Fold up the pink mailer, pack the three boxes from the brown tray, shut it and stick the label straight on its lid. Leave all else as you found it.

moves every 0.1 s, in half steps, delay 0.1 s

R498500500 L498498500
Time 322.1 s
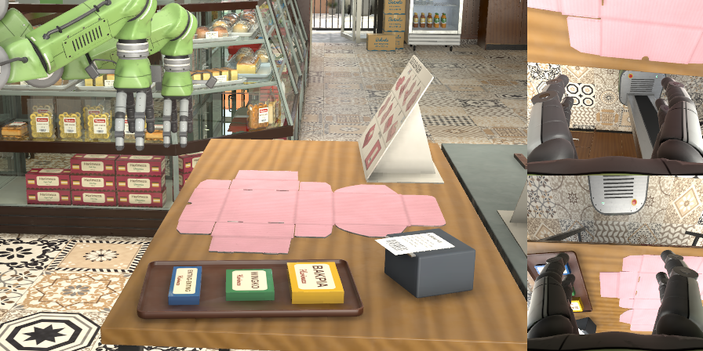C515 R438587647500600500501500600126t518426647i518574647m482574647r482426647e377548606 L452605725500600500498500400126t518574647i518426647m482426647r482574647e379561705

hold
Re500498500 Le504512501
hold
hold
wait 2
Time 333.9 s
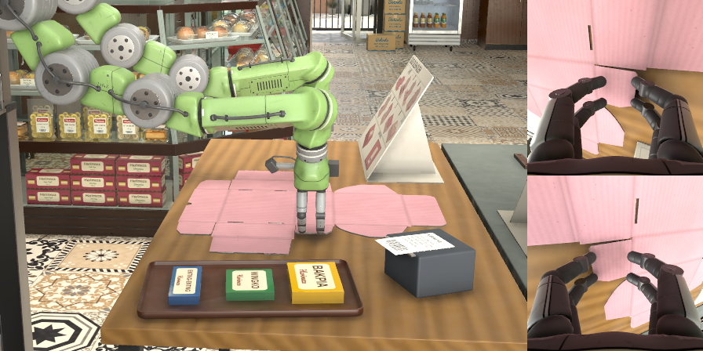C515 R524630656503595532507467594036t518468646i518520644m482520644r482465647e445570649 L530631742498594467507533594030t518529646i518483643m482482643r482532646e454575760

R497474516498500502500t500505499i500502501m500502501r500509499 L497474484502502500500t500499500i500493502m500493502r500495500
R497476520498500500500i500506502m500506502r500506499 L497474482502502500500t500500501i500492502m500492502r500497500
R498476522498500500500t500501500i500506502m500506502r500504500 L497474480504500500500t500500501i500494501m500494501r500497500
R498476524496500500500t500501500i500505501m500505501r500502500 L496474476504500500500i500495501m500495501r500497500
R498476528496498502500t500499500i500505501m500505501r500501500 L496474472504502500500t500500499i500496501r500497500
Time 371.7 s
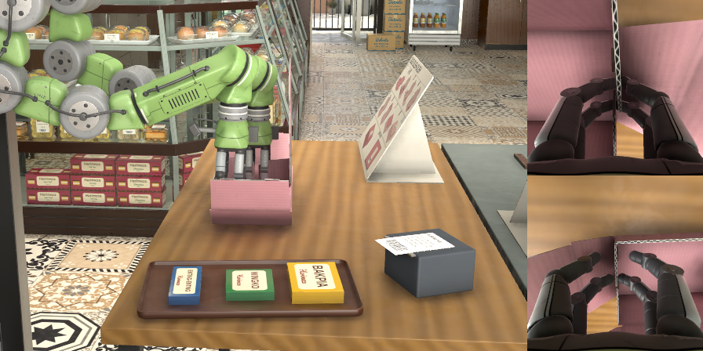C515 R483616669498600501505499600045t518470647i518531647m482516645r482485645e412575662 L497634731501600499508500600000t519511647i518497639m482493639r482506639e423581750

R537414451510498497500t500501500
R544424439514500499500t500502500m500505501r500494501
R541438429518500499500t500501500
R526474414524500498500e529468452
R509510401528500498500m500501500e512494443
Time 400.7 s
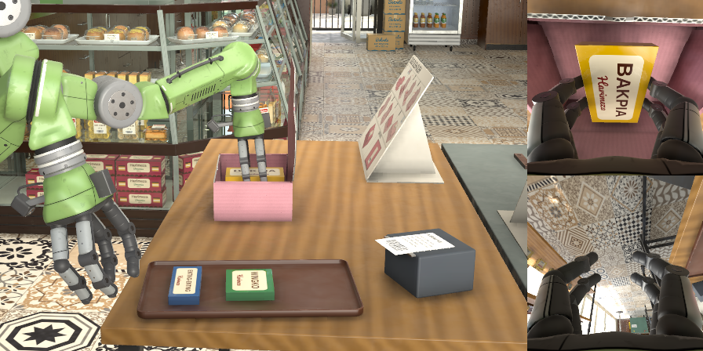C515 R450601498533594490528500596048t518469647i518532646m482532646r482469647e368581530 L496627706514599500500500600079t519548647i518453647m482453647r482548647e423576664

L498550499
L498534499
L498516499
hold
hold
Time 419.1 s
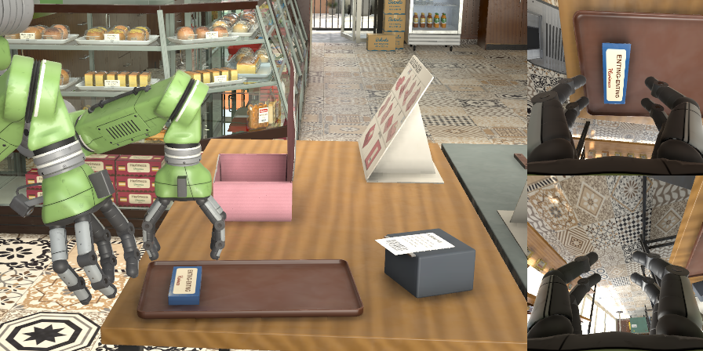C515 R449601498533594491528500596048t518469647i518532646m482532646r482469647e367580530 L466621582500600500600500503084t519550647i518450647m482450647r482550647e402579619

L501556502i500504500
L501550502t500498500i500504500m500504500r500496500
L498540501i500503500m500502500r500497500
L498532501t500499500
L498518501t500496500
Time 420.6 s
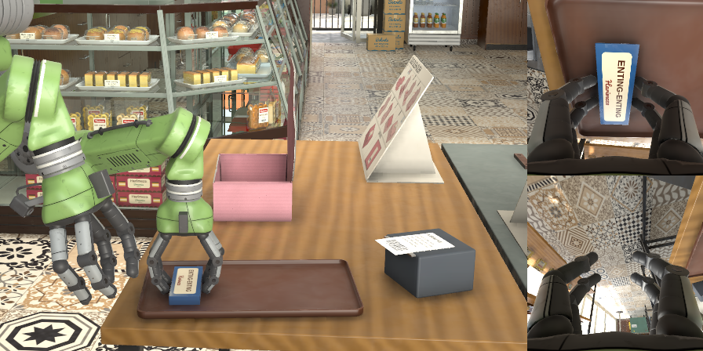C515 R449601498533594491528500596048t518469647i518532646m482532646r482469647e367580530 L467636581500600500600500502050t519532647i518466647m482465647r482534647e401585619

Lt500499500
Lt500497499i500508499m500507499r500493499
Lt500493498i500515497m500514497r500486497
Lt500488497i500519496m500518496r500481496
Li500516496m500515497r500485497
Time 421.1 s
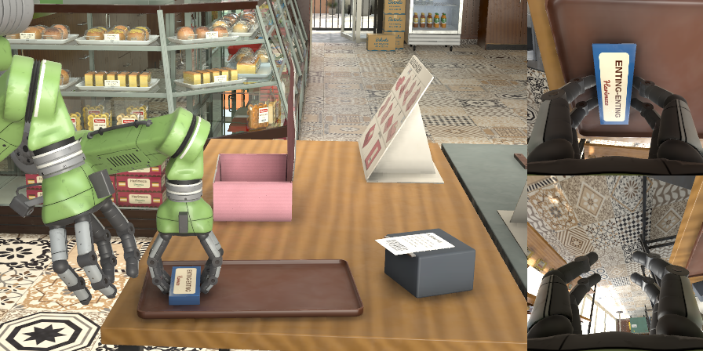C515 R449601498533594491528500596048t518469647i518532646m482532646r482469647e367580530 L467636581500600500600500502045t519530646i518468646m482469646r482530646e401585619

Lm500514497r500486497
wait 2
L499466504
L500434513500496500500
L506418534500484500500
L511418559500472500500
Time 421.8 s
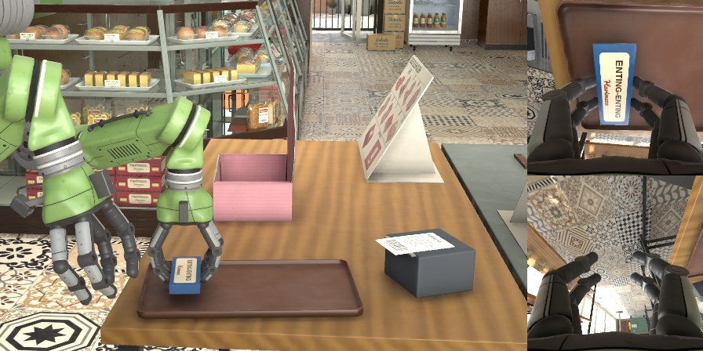C515 R449601498533594491528500596048t518469647i518532646m482532646r482469647e367580530 L467627583500600500600500505045t519529646i518468646m482469646r482530646e401580620

L515424581500466500500
L519434592500464500500
L521454600500462500500
L521472606500460500500
L522486612502460501500
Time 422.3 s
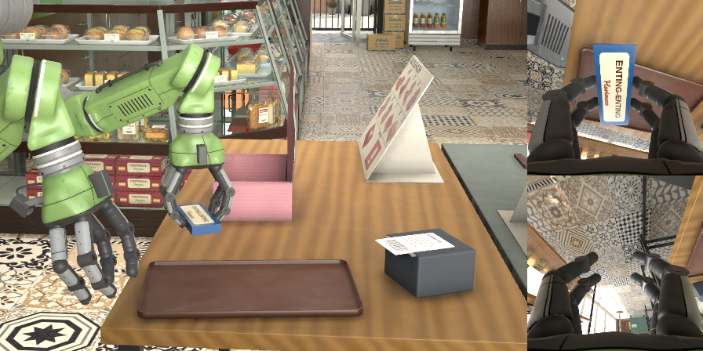C515 R449601498533594491528500596048t518469647i518532646m482532646r482469647e367580530 L472611606500600499593500536045t519529646i518468646m482469646r482530646e401571627

L522494612502462501500
L522498612502462499500
L522500610502462499500
L522498610502462499500
L522498612501462498500
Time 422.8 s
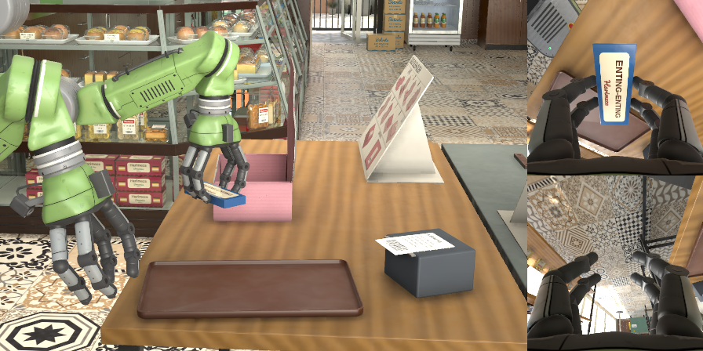C515 R449601498533594491528500596048t518469647i518532646m482532646r482469647e367580530 L478610635499600500575501566045t519529646i518468646m482469646r482530646e405569634

L522498612501462498500
L522498610502462499500
L522496610502462499500
L522498612502462499500
L522498612502462499500
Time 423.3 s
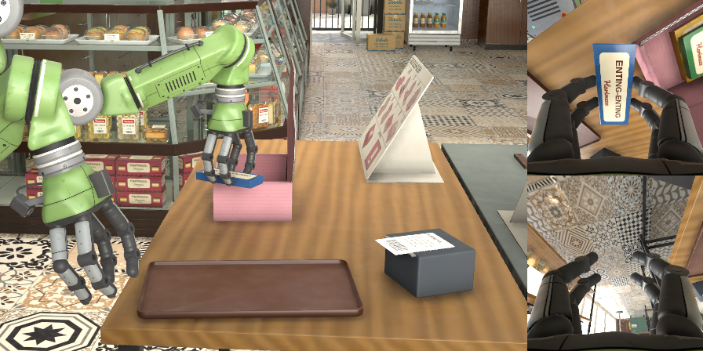C515 R449601498533594491528500596048t518469647i518532646m482532646r482469647e367580530 L485610665499600499547501588045t519529646i518469646m482469646r482530646e414567645

L524498610501462498500
L524496610501462498500
L522496610502462499500
L522496610504462499500
L522496602503464497500
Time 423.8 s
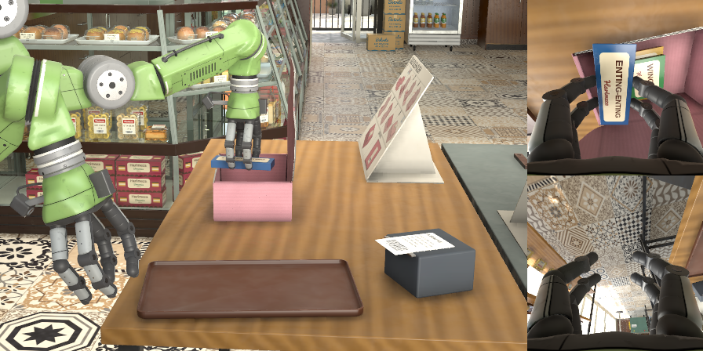C515 R449601498533594491528500596048t518469647i518532646m482532646r482469647e367580530 L491610695499600499514501599045t519529646i518469646m482469646r482530646e426561660

L515496564503478497500
L504496522501492498500
L499496498
hold
L499500496502500499500
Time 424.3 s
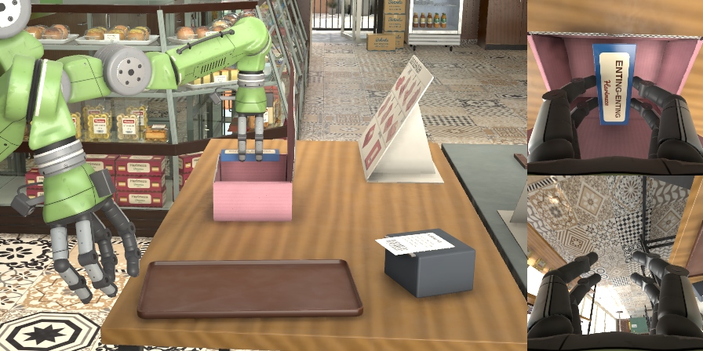C515 R449601498533594490528500596048t518469647i518532646m482532646r482469647e367580530 L493610706500600499501501600045t519529646i518469646m482469646r482530646e429558665

L506524498
L512548499
L510560497
L506558498
L499548498
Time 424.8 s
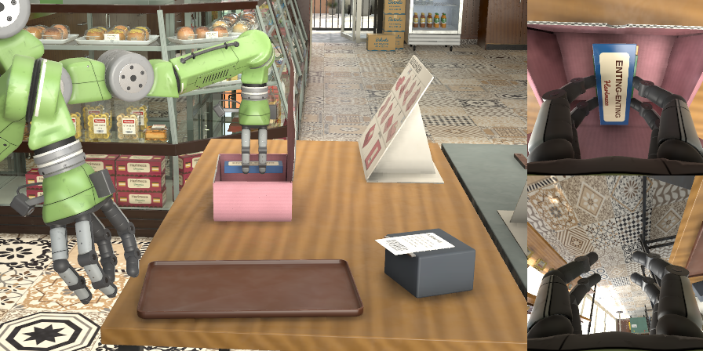C515 R450601498533594490528500596048t518469647i518532646m482532646r482469647e367580530 L496621706500600500501500600045t519529646i518469646m482469646r482530646e430563666

L498530499
L495514497
L498502499
hold
hold
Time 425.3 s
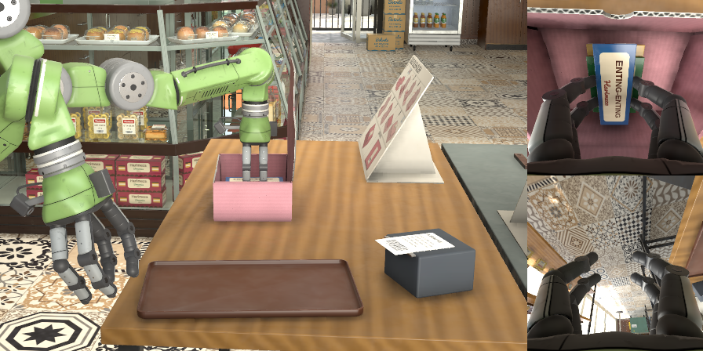C515 R449601498533594490528500596048t518469647i518532646m482532646r482469647e367580530 L496627706500600500501500600044t519529646i518469646m482469646r482530646e430565665

hold
hold
L497498497
hold
L497496497
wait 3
Rt500505500i500495501m500495501r500505500 Lt500494499i500508499m500507499r500493499
Ri500490501m500489501 Lt500501500i500501500m500501500r500499500
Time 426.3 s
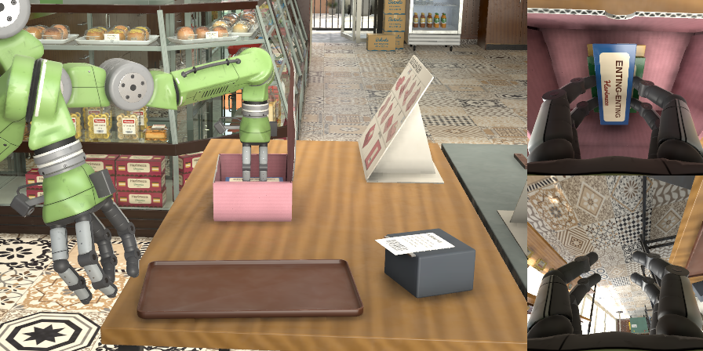C515 R449601498533594490528500596046t518469647i518532646m482531646r482469647e367580530 L496627706500600500501500600045t519529646i518468646m482469646r482530646e430566665

Rt500505500i500490500m500490500r500505500 Li500499500m500499500r500501500
Rt500505500i500495500m500494500r500505500 Lt500502500i500499500m500499500r500502500
Rt500505500i500496500m500497500r500505500 Lt500502500i500498500m500498500r500502500
Rt500504499i500494499m500494499r500506499 Lt500502500i500498500m500497500r500502500
Rt500511496i500482494m500482494r500517494 Lt500508500i500492500m500492500r500507500
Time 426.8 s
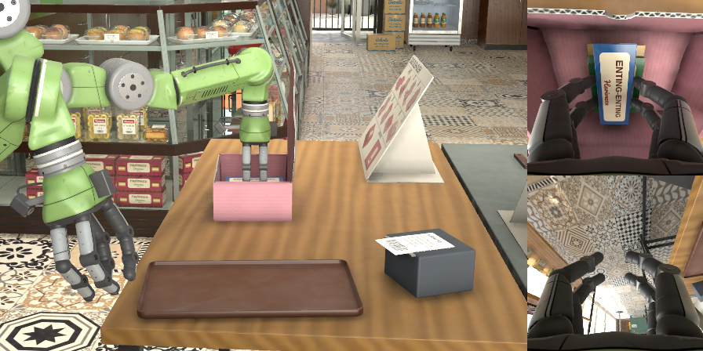C515 R449601498533594490528500596028t518478647i518521647m482521647r482477647e367580530 L496626706500600500501500600051t519532647i518466647m482466646r482533646e430565665

Rt500501500i500499500m500501500r500501500 Li500494500m500494500r500507500
Ri500504501m500505501
hold
Lt500501500
hold
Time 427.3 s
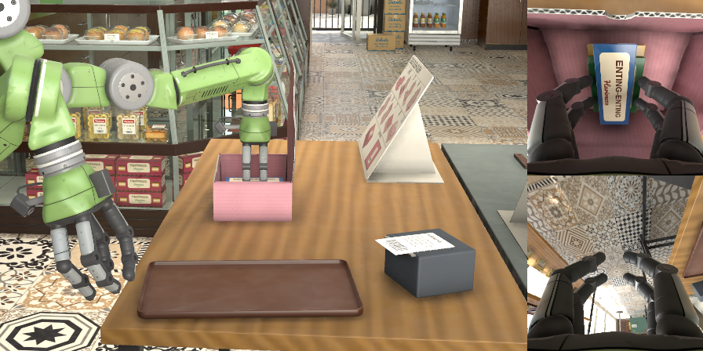C515 R449601498533594490528500596026t518479646i518521646m482521646r482479646e367580530 L496626706500600500501500600064t519540647i518460647m482461646r482539646e430565665

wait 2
L496480499
L496452499
L492430488499500498500
L489422468499502496500
L484434440498506492500
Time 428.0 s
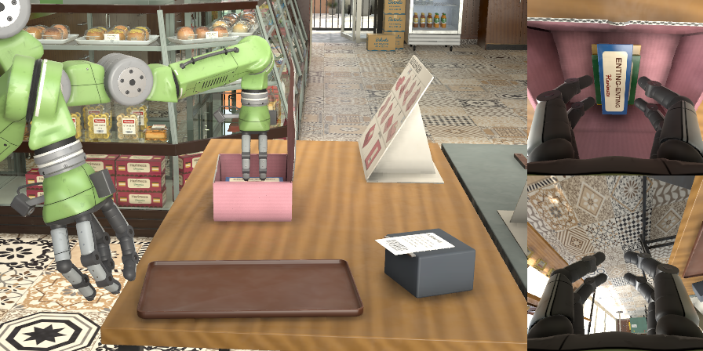C515 R449601498533594490528500596026t518479646i518521646m482521646r482479646e367580530 L495616704501600500501500600064t519540647i518460647m482461646r482539646e428561663

L485456415499510488500
L485474398499512488500
L486480394496512487500
L486480394496512487500
L486482396496512487500
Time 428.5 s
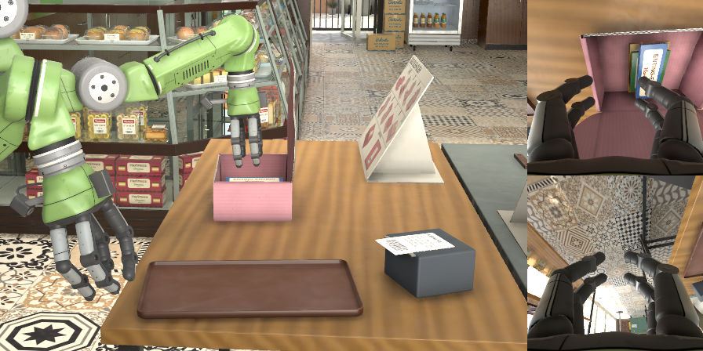C515 R449601498533594490528500596026t518479646i518521646m482521646r482479646e367580530 L492606681513599499510500600064t519540647i518460647m482461646r482539646e415565649

L486482396496512487500
L486480396496512487500
L487480393496512487500
L487482393496514487500
L486482394496514487500
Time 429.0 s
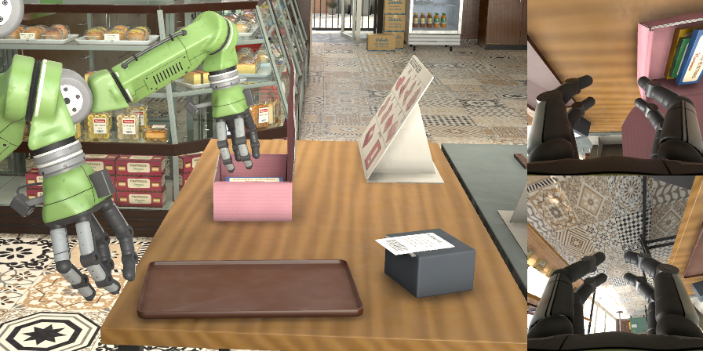C515 R449601498533594490528500596026t518479646i518521646m482521646r482479646e367580530 L489601654525597495520500598064t519540647i518460647m482461646r482539646e403569638

L486482394496512487500
L488486418497510488500
L495492460
hold
hold
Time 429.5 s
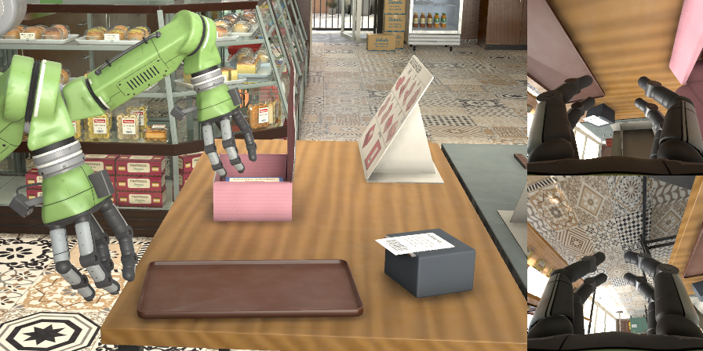C515 R449601498533594491528500596026t518479646i518521646m482521646r482479646e367580530 L487598634533594491528499596064t519540647i518460647m482461646r482539646e397571634

L498500501
hold
hold
R496496501
hold
L498500501
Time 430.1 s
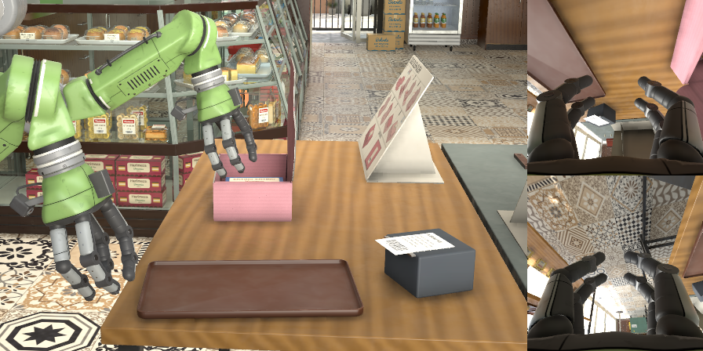C515 R449600498533594491528500596026t518479646i518521646m482521646r482479646e367580530 L487598634533594491528499596064t519540647i518460647m482461646r482539646e397571634

hold
hold
hold
B500504501
B500511504
B500520507
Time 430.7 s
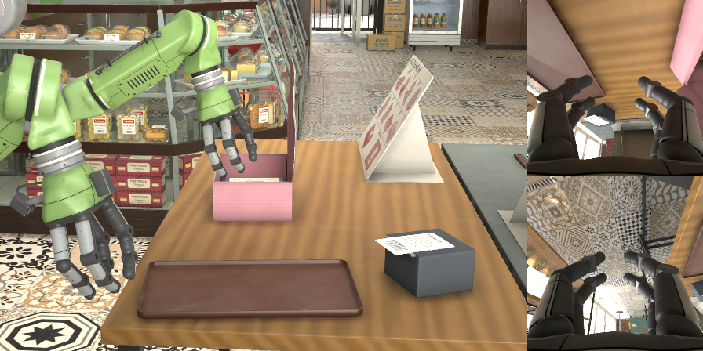C515 R450601499533594491528499596026t518479646i518521646m482521646r482479646e368580532 L487598636533594491528499596064t519540647i518460647m482461646r482539646e397571636

L500502508498500501500 B500528510
B500535512
B499541514
B499547516
B499553519
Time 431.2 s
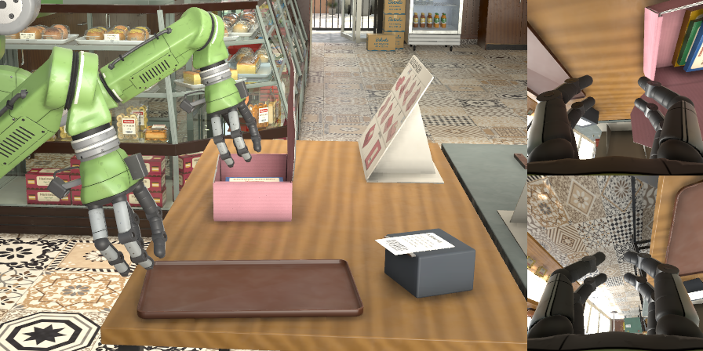C515 R459600524533594492523500597026t518479646i518521646m482521646r482479646e376580552 L490598662533594492523500597064t519540647i518460647m482461646r482539646e400571657

B499558521
B499561522
R499498504 B499564522
B499566523
B499567523
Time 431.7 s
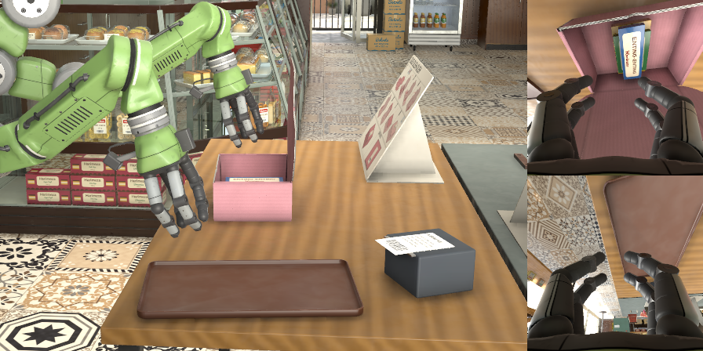C515 R473600565534594495516500599026t518479646i518521646m482521646r482479646e387580586 L492598705534594495515500599064t519540647i518460647m482461646r482539646e402571693

B499567523
B499566523
B499564523
B499560521
B499556520
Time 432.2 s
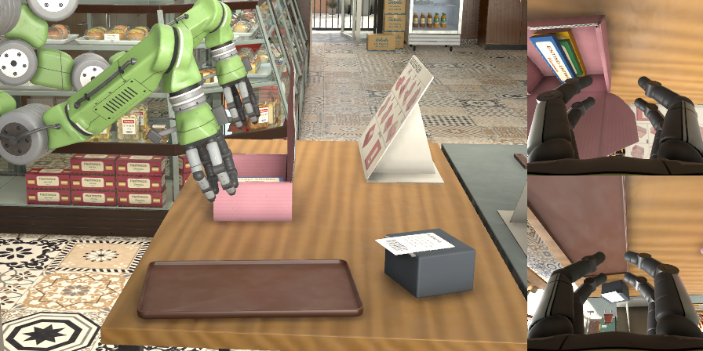C515 R483600610534594498507500600026t518479646i518521646m482521646r482479646e396580623 L491598751534594497507500600064t519540647i518460647m482461646r482539646e402571731

B499551518
B499546516
B500540514
B500533512
B500525509
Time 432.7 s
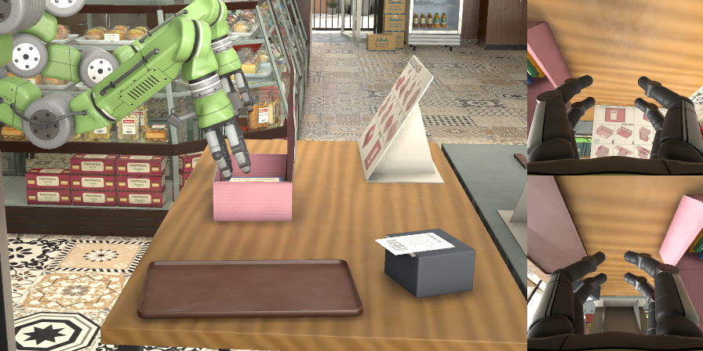C515 R487600640534594499501500600026t518479646i518521646m482521646r482479646e400580649 L487598782534594499501500600064t519540647i518460647m482461646r482539646e400571757

B500517506
B500509503
hold
hold
hold
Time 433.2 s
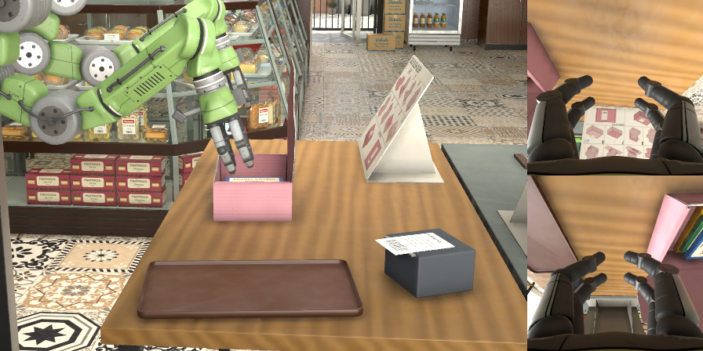C515 R488600646534594500500500600026t518479646i518521646m482521646r482479646e400580654 L486598787534594500500500600064t519540647i518460647m482461646r482539646e399571762

hold
hold
R508480516492474500500 L508484472506526500500t500497500i500503500m500503500r500497500e516506498
R518462530486448500500 L520466440514550500500t500492500i500508500m500508500r500492500e534512498
R522454534482438502500e534466504 L526456426518560502500t500488500i500512500m500512500r500488500e544508496
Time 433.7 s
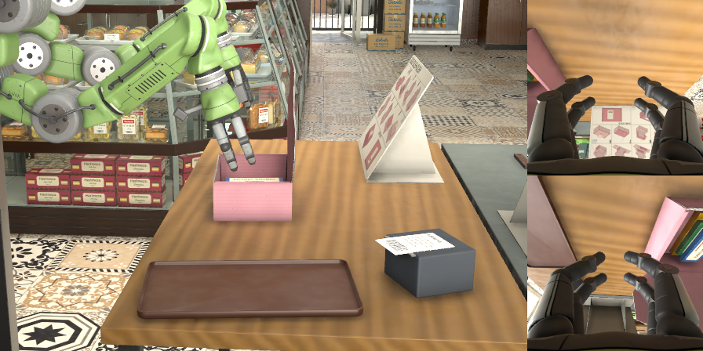C515 R490596649534594502482505598026t518479646i518521646m482521646r482479646e403577654 L488595782534594499518495598059t519537647i518462647m482463646r482537646e402572762

R522456532482438502500e538470504 L526458426518562502500t500488500i500512500m500512500r500488500e544498492
R522454532482438500500e542472506 L526458426516562502500t500488500i500512500m500512500r500488500e542488488
R520452536482438500500e542470508 L524460426516562502500t500495499i500507499m500507499r500493499e526492494
R520454536482438502500 L524458428516562500500t500483495i500524492m500524492r500476492
R522454534484438502500e542460510 L524460428516562502500t500498500i500503500m500502500r500498500e524484490
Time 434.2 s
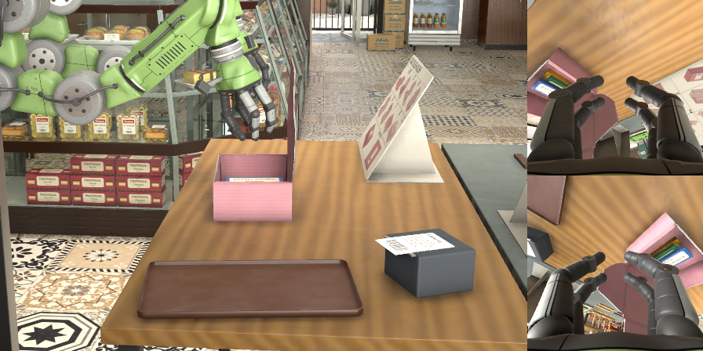C515 R496585658530595504432519571026t518479646i518521646m482521646r482479646e413568656 L496584762531595496568481571024t519520645i518480645m482481645r482519645e413569758

R528458532484438504500 L530460432516560506500t500491498i500512497m500512497r500489497
R536462530484438510500 L538464440516560510500t500506503i500491504m500491504r500509504
R548468524486440518500 L550468454514558518500
R558472520486442524500 L560478468512554524500t500506502
R562480516486448528500 L564482480512548528500
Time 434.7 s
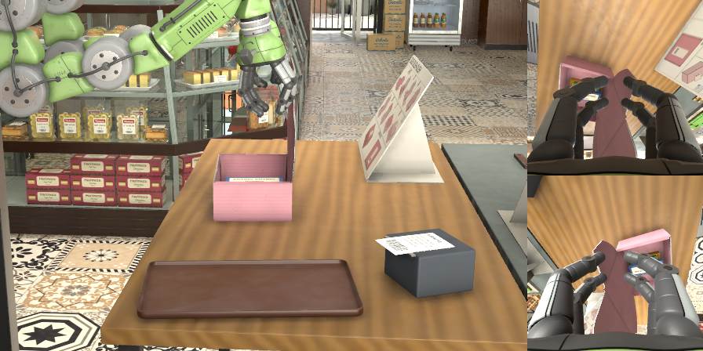C515 R507576665515599504403513522026t518479646i518521646m482521646r482479646e429549659 L507576748515599496596486523024t519520647i518480647m482480646r482520646e431553753

R560486512488454528500 L562484488512544530500i500499500
R542488508492468520500e574446512 L542486494508530522500e554446492
R516492502496486508500
L496496500500502500500
hold
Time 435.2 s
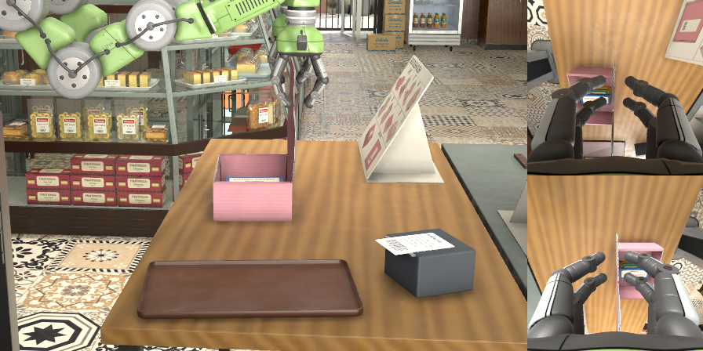C515 R517574667499600500400499497026t518479646i518521646m482521646r482479646e443535661 L516574746499600500600501500026t519521647i518479647m482479647r482521647e444538751

hold
hold
hold
R504504500 L502502502
L498502502
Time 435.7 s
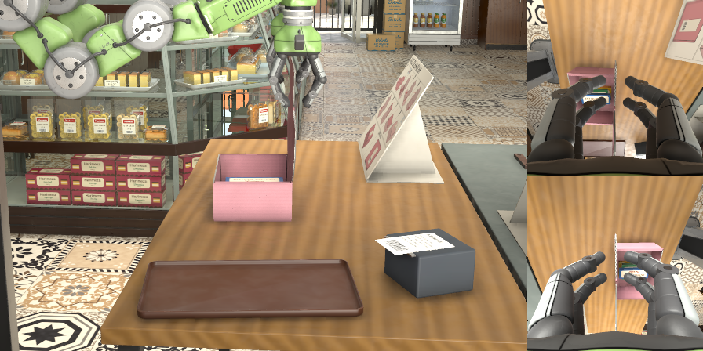C515 R517574667499600500400499498026t518479646i518521646m482521646r482479646e444536661 L516574746499600500600501500026t519521647i518479647m482479647r482521647e444539751

hold
hold
hold
R498518498500502502500 L500518500
R498540498 L502538498500500502500e508522500
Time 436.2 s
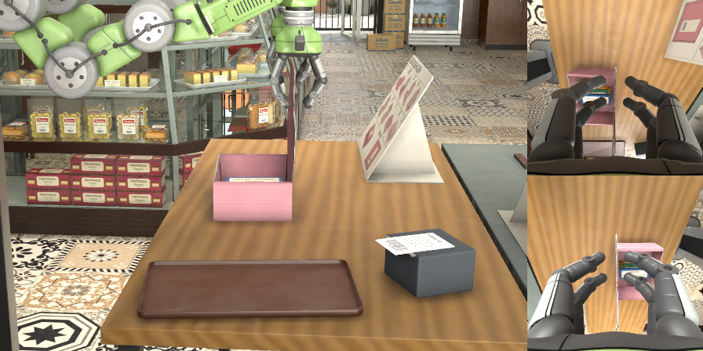C515 R517575667499600500400499498026t518479646i518521646m482521646r482479646e444537661 L516575746499600500600501500026t519521647i518479647m482479647r482521647e444540751

R498550500500502502500e506526500 L500550500e504526500
R498546500 L498548500
R496544500 L496546500
R494544500 L494542500e498528500
R496528500 L496526500
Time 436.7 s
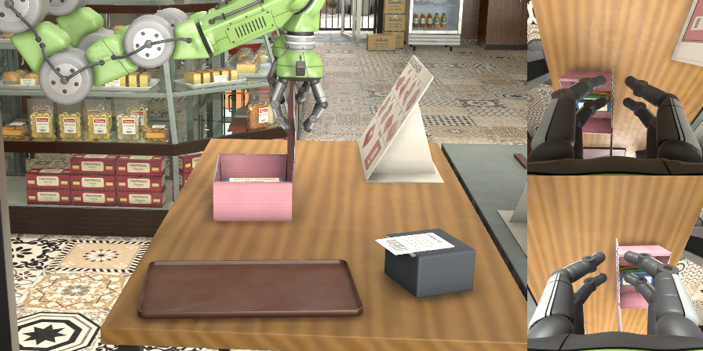C515 R517588667498600500400498499026t518479646i518521646m482521646r482479646e443546661 L517588746498600500600502500026t519521647i518479647m482479647r482521647e443548751

hold
hold
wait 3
R494496500 L494496500
R492494500 L494494498
L494496498
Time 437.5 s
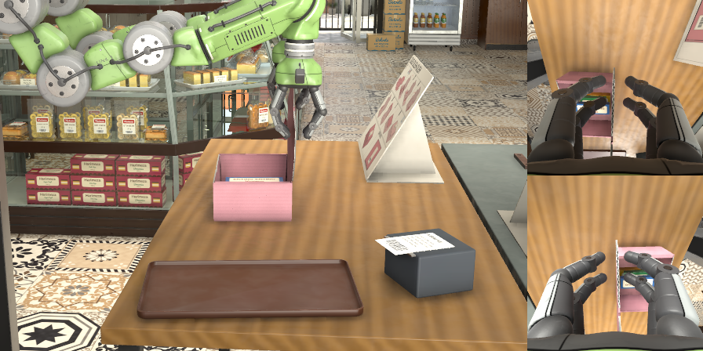C515 R516589667498600500400498499026t518479646i518521646m482521646r482479646e443547661 L516589746498600500600502500026t519521647i518479647m482479647r482521647e443548751

hold
hold
hold
Rt500505500i500496500m500495500r500505500 Lt500494500i500505500m500505500r500495500
hold
Rt500505500i500496500r500505500 Lt500494500i500505500m500505500r500495500
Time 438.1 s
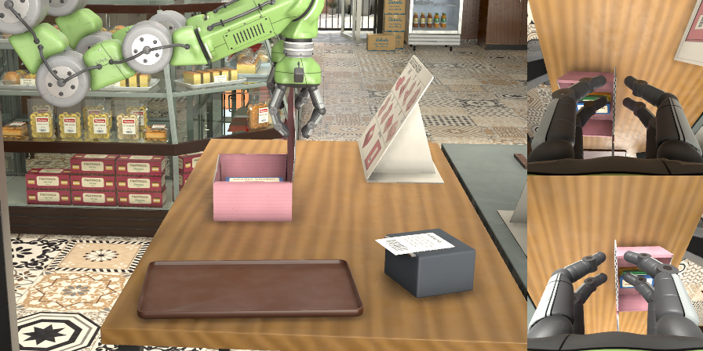C515 R516589667498600500400498499020t518482646i518518646m482518647r482482647e443546661 L516589746498600500600502500019t519517647i518482647m482482647r482518647e443548751

Rt500505500i500496500m500495500r500505500 Lt500494500i500505500m500506500r500495500
Rt500505500i500496500m500495500r500505500 Lt500494500i500505500m500505500r500495500
Rt500505500i500496500m500495500r500505500 Lt500494500i500505500m500506500r500495500
Rt500505500i500496500m500495500r500505500 Lt500494500i500505500m500506500r500495500
Rt500505500i500496500m500495500r500505500 Lt500494500i500505500m500506500r500495500
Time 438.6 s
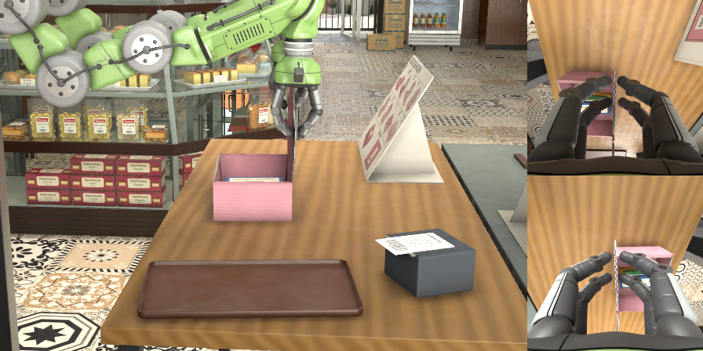C515 R516589667498600500400498499007t518490646i518513646m482512647r482488647e443546661 L516589746498600500600502500004t519508647i518489647m482489647r482511647e443548751

Rt500505500i500495500m500495500r500505500 Li500505500m500506500r500495500
Rt500505500i500495500m500495500r500505500 Lt500500499i500503500m500501500r500495500
Rt501500500i500495500m500500499r500505500 Lt500492496i500510495m500510495r500492496
Rt500505497i500493497m500491496r500508496 Lt500478488i500528483m500529483r500473484
Rt500519489i500473484m500472483r500526484 Lt500467478i500542467m500543466r500459467
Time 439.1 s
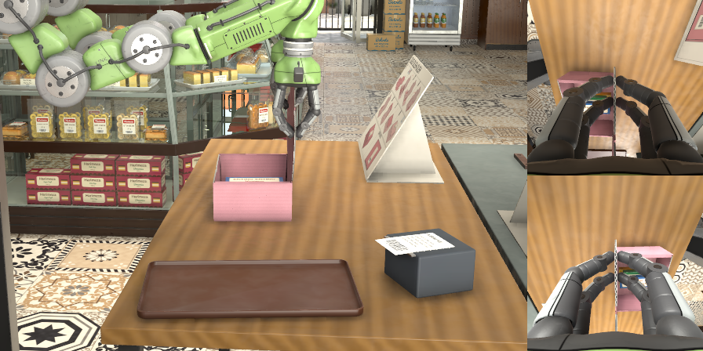C515 R516589667498600500400498499000t519493647i518509647m482509647r482493647e443546661 L516589746498600500600502500000t519506647i518492646m482493647r482507646e443548751

Rt500531479i500460469m500458468r500540468 Lt500465474i500546461m500546460r500456462
Rt500534475i500456462m500454461r500544461 Lr500457463
Ri500456463m500455462r500544462 Li500545462m500545461
Rm500455463r500543463
Rt500532477
hold
R494498500500508498500 L494498500500492498500
